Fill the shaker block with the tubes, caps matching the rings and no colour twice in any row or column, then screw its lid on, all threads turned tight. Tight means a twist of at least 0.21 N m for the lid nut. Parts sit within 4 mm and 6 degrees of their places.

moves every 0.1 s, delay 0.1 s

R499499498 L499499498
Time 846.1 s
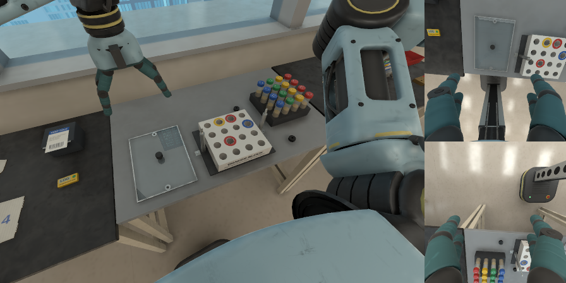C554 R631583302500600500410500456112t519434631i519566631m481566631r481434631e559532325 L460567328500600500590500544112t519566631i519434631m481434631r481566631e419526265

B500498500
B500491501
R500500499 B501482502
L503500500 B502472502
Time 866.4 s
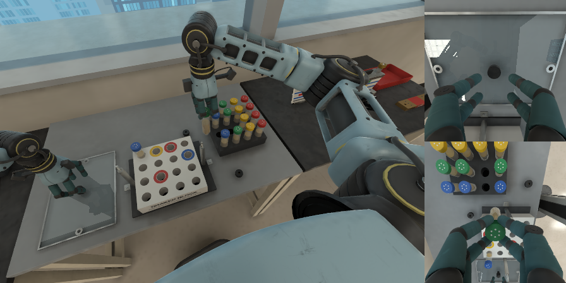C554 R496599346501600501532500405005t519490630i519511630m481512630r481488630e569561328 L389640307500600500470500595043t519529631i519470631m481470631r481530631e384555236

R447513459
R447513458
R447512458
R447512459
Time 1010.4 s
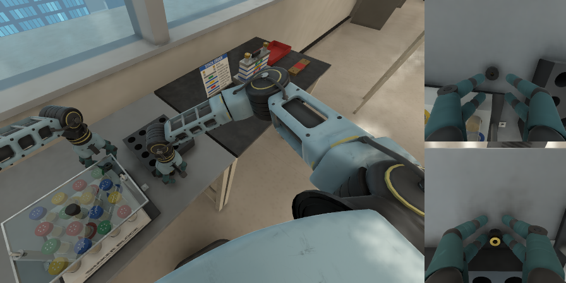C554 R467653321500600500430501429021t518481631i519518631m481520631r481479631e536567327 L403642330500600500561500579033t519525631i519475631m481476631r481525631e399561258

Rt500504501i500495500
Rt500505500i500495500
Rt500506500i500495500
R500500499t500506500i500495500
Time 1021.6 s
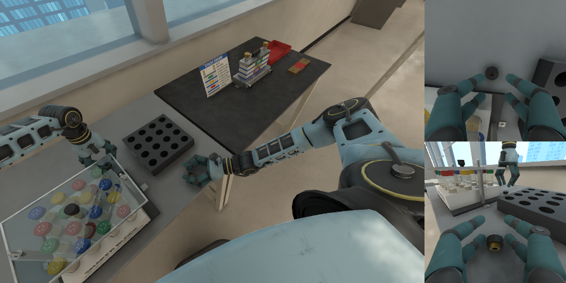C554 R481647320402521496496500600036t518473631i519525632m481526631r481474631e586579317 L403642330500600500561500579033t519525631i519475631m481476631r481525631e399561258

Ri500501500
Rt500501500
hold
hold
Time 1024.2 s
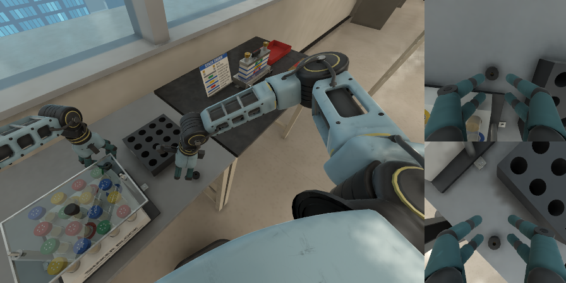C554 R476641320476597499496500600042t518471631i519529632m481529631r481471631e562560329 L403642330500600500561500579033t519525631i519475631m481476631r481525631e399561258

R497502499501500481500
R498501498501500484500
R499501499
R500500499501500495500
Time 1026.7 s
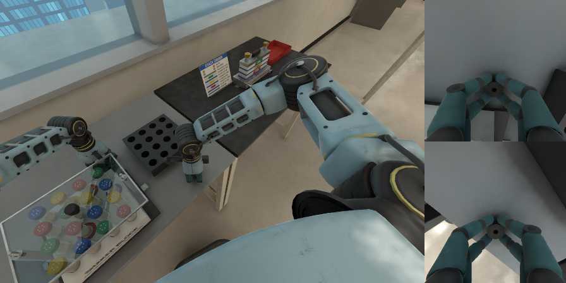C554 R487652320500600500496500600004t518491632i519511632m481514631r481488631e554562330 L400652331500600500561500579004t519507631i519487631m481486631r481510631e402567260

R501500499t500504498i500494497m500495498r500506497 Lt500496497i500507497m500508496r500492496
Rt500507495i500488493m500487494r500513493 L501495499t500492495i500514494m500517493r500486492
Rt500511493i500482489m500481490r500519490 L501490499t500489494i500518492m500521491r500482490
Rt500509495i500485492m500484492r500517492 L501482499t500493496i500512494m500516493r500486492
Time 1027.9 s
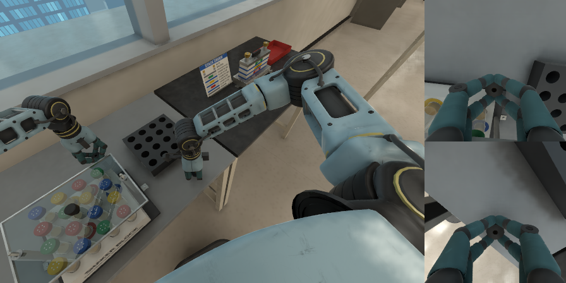C554 R487645320500600501496499600000t519495630i519506630m481511630r481490631e556557330 L400631330500600501561500579000t519504629i519492629m481492629r481505629e396555254

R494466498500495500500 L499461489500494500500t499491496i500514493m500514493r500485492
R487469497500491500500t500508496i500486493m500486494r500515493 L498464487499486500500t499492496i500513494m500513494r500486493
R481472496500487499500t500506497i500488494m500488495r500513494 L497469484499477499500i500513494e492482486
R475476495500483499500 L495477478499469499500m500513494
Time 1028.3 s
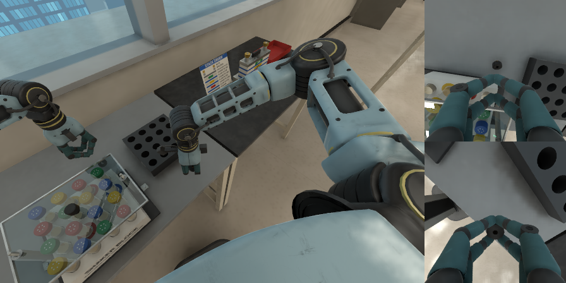C554 R485635320500600501491499600000t519495630i519506630m481511630r481490631e556553330 L399619327500600501556499583000t519502629i519494629m481494628r481503628e393550251

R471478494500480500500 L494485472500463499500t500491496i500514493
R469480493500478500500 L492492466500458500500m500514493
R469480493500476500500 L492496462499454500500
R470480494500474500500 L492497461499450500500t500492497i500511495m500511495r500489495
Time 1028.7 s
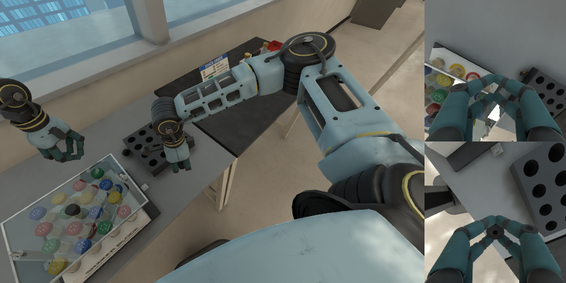C554 R475627318500600500467500594000t519495630i519506630m481511630r481490631e546550329 L397614317500600501514499599000t519503630i519493629m481493629r481504629e387545240

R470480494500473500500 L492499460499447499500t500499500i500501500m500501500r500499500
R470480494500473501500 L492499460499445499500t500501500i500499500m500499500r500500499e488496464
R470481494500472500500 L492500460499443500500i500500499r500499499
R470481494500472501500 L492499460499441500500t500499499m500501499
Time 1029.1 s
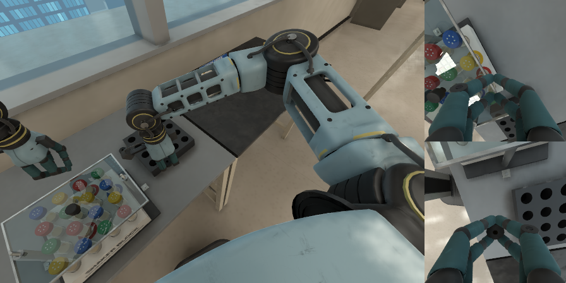C554 R466621317501600500443500582000t519495630i519506630m481511630r481490631e539549328 L394613306500600501462499592000t519504630i519491630m481492630r481505630e383545231

R470481494500472500500 L492499460499440500500t500497499i500505498m500505498r500496498
R469483494500473501500 L492499460500440499500t500492496i500512494m500512494r500489494
R468485494500473500500 L492499461500440500500r500488494
R468490493500475500500 L492500461499440499500t500499500i500501500m500501500r500499500
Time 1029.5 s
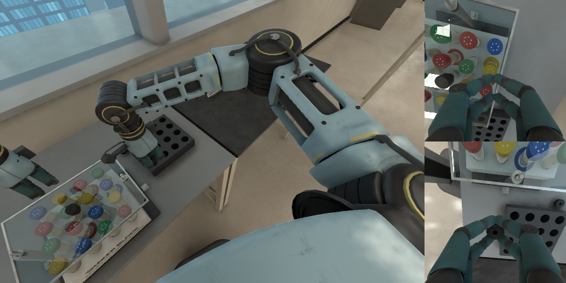C554 R454615315500600500417500556000t519495630i519506630m481511630r481490631e527548324 L391613292500600501408500540000t519503630i519492629m481493629r481504629e379546214

R469494494500476500500t500507497m500487495r500514494 L492499461499441500500t500501500e499508462
R472497495500478501500 L492499460499443499500m500499500e501509461
R477499495500479501500t500508496i500486492m500485493r500516492 L492499460499445500500m500501499
R482500496500482501500t500510495i500484491m500483492r500518491 L493499462499448499500t500497499i500504498m500504498r500496498
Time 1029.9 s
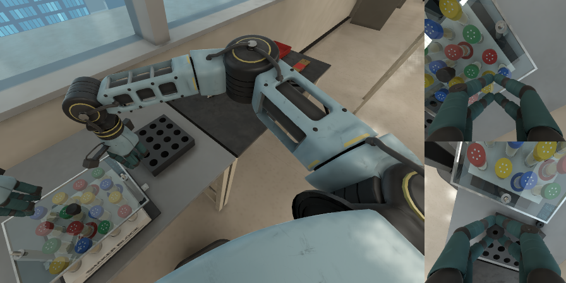C554 R443613313501600500405501532000t519495630i519506630m481511631r481490631e518549320 L387614279500600501403500474000t519505630i519491630m481491630r481505630e380550201

R487500497500485501500i500483491m500482491 L493499463499451500500t500492496i500511494m500512494r500489494
Rt500506497i500489494m500488494r500513494 L494499467499455500500t500489495i500516492m500516492r500484491
Rm500489495 L494499471499459500500t500502502i500500502m500499502r500501502
R501499499501499501500 L496499478499465500500i500499502r500502502
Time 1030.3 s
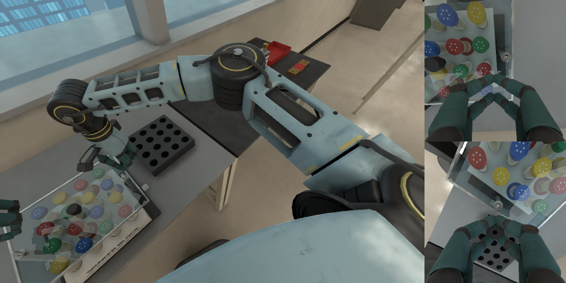C554 R439614313501600500401501517000t519495630i519506630m481510630r481490631e515550318 L385614268500600501428501431000t519503629i519492629m481493629r481504629e381553191

Rm500488495 L498499484500470500500
Ri500488495 L499500490500480500500i500502500m500502500
R501500500500500500500 Li500503500m500503500
Li500504500m500504500r500499500
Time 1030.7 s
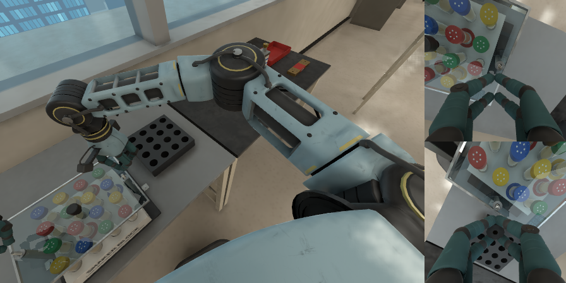C554 R438613313500600500401500516000t519495629i519507630m481511630r481490631e515550318 L383614262500600501458501409000t519506632i519491631m481491631r481506631e383556185

Lt500496498i500504498m500504498r500495498
Lt500491495i500511494m500511494r500488494
L501496500t500490495i500512493m500512493r500487493
L501486500t500500498i500503497m500503497r500497497
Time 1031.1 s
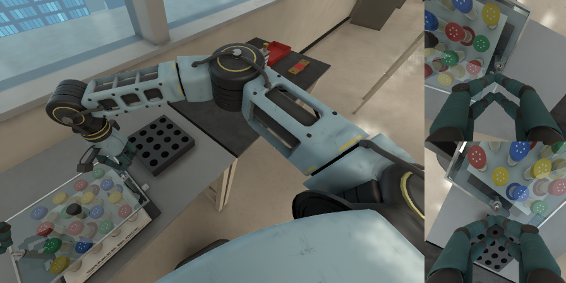C554 R438614313500600500401500516000t519495629i519507630m481511630r481490631e515550318 L383614262500600500461500408000t519505630i519493630m481493630r481505630e383556185

L497474503t500514500i500489500m500489500r500512500
L487464511t500521501i500482501m500482501r500520501
L474460521r500519501
L462462530
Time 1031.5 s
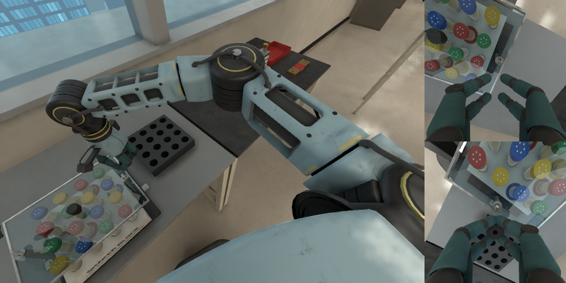C554 R438614313500600500401500516000t519495629i519507630m481511630r481490631e514550318 L380606264500600501460501408021t519519631i519482631m481483631r481517631e383555186

L455465536t500503500
L452468539r500502500
L451469540t500499500e496475551
L452470539r500499500
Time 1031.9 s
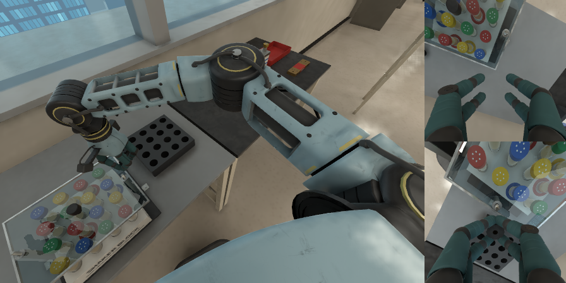C554 R438614313500600500401500516000t519495629i519507630m481511630r481490631e515550318 L365594275501600500460500408034t519525631i519475631m481475631r481525631e380549198

L455472536
L463476530i500501500
L473483522
L485490512
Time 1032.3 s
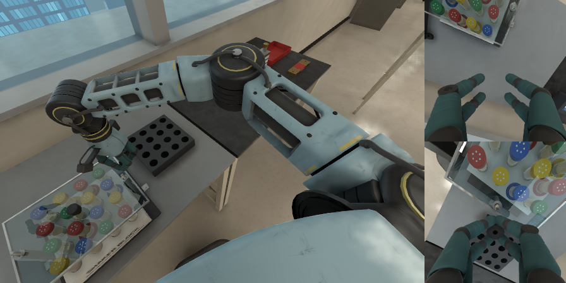C554 R438614313500600500401500516000t519495629i519507630m481511630r481490631e515550318 L351585287502600500460501408033t519524631i519475631m481475631r481524631e381541216

hold
hold
hold
hold
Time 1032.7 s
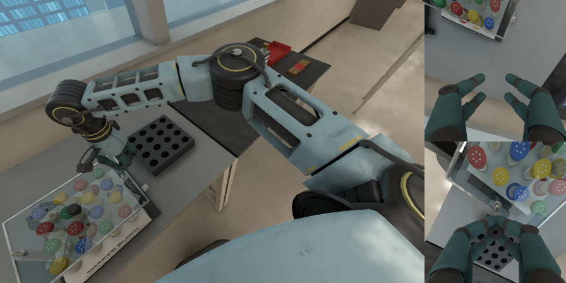C554 R438614312500600500401500516000t519495629i519507630m481511630r481490631e515550318 L348584290501600500460501408032t519524631i519476631m481475631r481524631e382540221

hold
B504498506
B512495521
B524491539
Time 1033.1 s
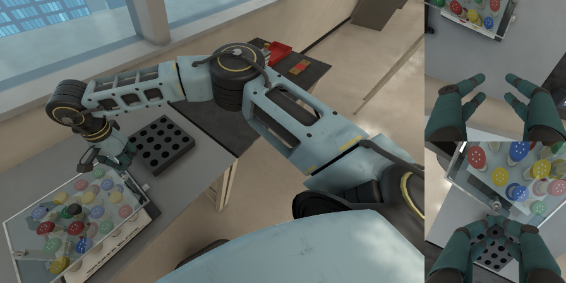C554 R438613313500600500401500516000t519495630i519507630m481511630r481490631e515550318 L348584290500600501460501408032t519524631i519476631m481475631r481524631e381540222

B534487555
L500501503 B540485564
B542485568
B540486565
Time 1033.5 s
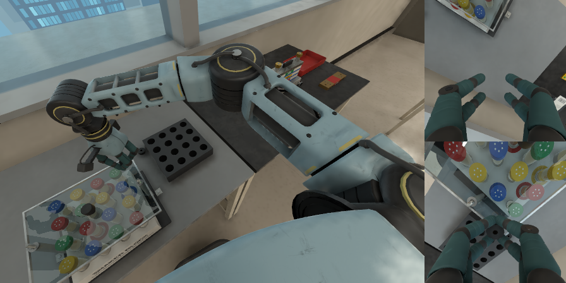C554 R438614313500600500401500516000t519495629i519507630m481511630r481490631e517550315 L348584290500600500460500408032t519524631i519476631m481475631r481524631e382540222

B534487556
B525490541
B513495522
hold
